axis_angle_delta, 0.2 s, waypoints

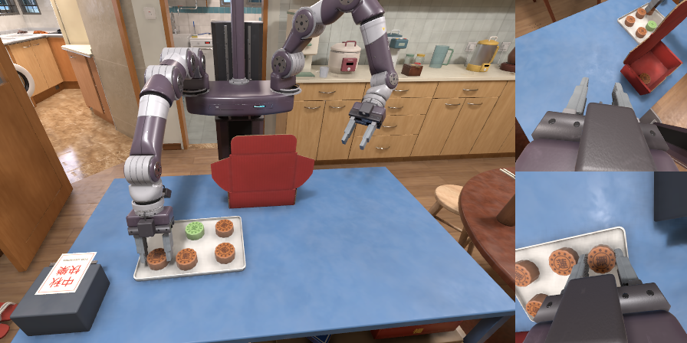R 680 -239 32, 27 1 -96, 0 -100 -1, 51. L 448 331 210, 53 -52 -67, -71 -71 -1, 46. Base. Camera 1124 -35 566, -83 9 -55, 10 100 1

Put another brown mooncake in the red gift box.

right position: 0.0 0.0 1.5; rotation: 0.47 -0.88 0.02 0.3; gripper: 4.8
left position: 0.0 0.1 0.0
base: 0.0 0.0 0.0
